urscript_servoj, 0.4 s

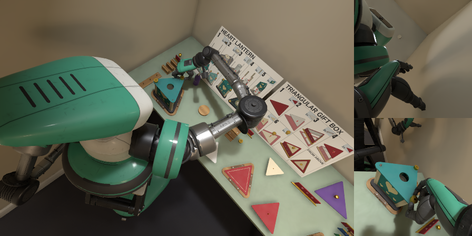R joints 109 55 -109 94 132 -65 -74, 482 -174 131, 0 1 -100, -16 99 1, 11, tips 20 29 106, 17 65 108, 7 44 71, -10 40 65, -21 40 58. L joints -54 14 1 133 20 87 -73, 223 304 240, 53 65 54, 3 62 -78, 96, tips 15 12 123, 21 -106 124, 4 -106 125, -13 -107 122, -28 -104 102. Torso joints 237. Base. Camera -99 -195 945, 40 0 -92, 22 -97 10
servoj([1.8980, 0.9665, -1.9068, 1.6343, 2.3046, -1.1329, -1.2888]) # right
rq_move(225) # right
set_thumb([0.020, 0.029, 0.106]) # right
set_index([0.017, 0.065, 0.108]) # right
set_middle([0.007, 0.044, 0.071]) # right
set_ring([-0.010, 0.040, 0.065]) # right
set_little([-0.021, 0.040, 0.058]) # right
servoj([-0.9440, 0.2405, 0.0227, 2.3199, 0.3503, 1.5107, -1.2773]) # left
rq_move(0) # left
set_thumb([0.015, 0.012, 0.123]) # left
set_index([0.021, -0.106, 0.124]) # left
set_middle([0.004, -0.106, 0.125]) # left
set_ring([-0.013, -0.107, 0.122]) # left
set_little([-0.028, -0.104, 0.102]) # left
set_torso([0.237])
set_base([0.000, 0.000, 0.0000])

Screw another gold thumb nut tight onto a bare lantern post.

servoj([1.8988, 0.9674, -1.9069, 1.6352, 2.3033, -1.1317, -1.2881]) # right
rq_move(234) # right
set_thumb([0.004, 0.031, 0.107]) # right
set_index([0.031, 0.062, 0.108]) # right
set_middle([0.007, 0.044, 0.070]) # right
